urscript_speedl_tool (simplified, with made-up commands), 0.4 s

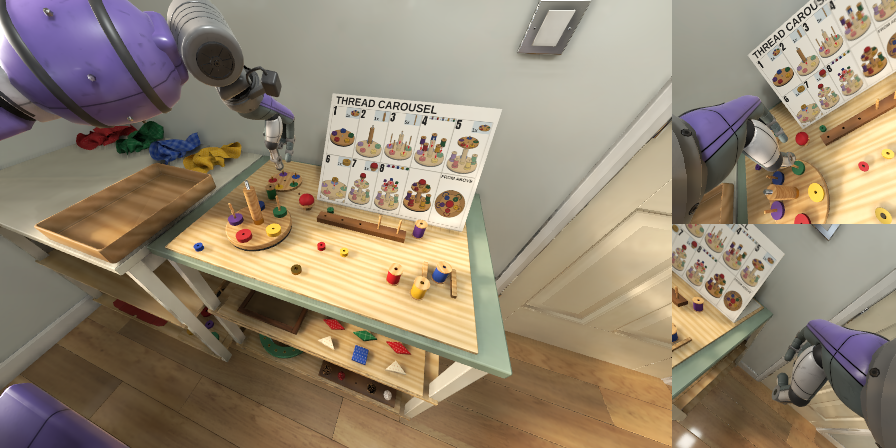R 466 205 199, 0 100 0, 17 0 99, 12, tips 17 28 106, 18 66 108, 6 43 74, -10 40 66. L -110 224 435, -1 100 -2, -33 -3 -94, 10, tips 15 -29 124, 15 -64 126, 7 -44 74, -10 -40 66. Base. Head 20 43. Camera 436, 0 68 73, 100 0 0

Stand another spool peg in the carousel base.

right: speedl(in_tool([0.000, 0.000, 0.000, 0.00, 0.00, 0.00]), a=5)
right: rq_move(222)
right: set_thumb([0.000, 0.000, 0.000])
right: set_index([0.000, 0.000, 0.000])
right: set_middle([0.000, 0.000, 0.000])
right: set_ring([0.000, 0.000, 0.000])
left: speedl(in_tool([0.241, -0.069, 0.016, 0.02, 0.01, 0.00]), a=5)
left: rq_move(228)
left: set_thumb([0.000, 0.000, 0.000])
left: set_index([0.000, 0.000, 0.000])
left: set_middle([0.000, 0.000, 0.000])
left: set_ring([0.000, 0.000, 0.000])
set_base([0.000, 0.000, 0.000])
set_head([0.00, 0.00])
